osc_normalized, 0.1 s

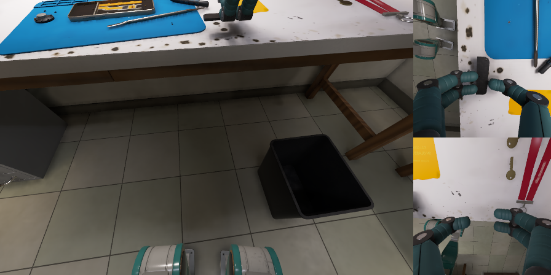R 488 -232 838, 1 -2 -100, 25 -97 3, 35, tips 0 -27 129, 12 26 130, -12 26 130. L 445 -34 771, -2 0 -100, 99 17 -2, 16, tips 0 19 130, 12 -14 131, -12 -15 131. Base. Head 0 57. Camera 162 0 867, 54 0 -84, 0 -100 0

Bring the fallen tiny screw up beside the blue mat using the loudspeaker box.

[0.000, 0.000, 0.000, 0.000, 0.000, 0.000, 0.44, 0.000, 0.000, 0.000, 0.000, 0.000, 0.000, 0.000, 0.000, 0.000, 0.002, 0.006, -0.004, 0.000, -0.001, 0.031, 0.81, 0.000, 0.000, 0.000, 0.000, 0.000, 0.000, 0.000, 0.000, 0.000, 0.000, 0.000, 0.000, 0.000, 0.000]
